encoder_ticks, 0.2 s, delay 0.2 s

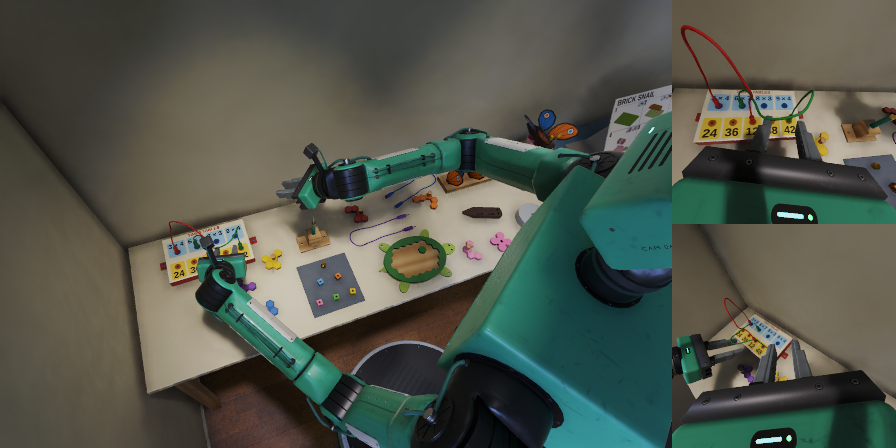R joints 47 30 -65 110 12 -68 -123, 653 -52 292, 78 23 -59, 27 -96 -2, 22. L joints 19 -2 2 85 35 -66 132, 706 129 156, 58 -55 -60, -68 -73 1, 35. Torso joints 787. Base. Camera 217 380 1108, 28 -45 -85, -79 -61 6
2582,2384,1310,3298,2183,1270,653,22,2262,2023,2067,3014,2451,1300,3547,35,787,0,0,2048

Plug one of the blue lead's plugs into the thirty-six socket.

2492,2444,1340,3351,2088,1160,802,22,2243,2010,2133,3078,2341,1333,3663,35,787,0,0,2048
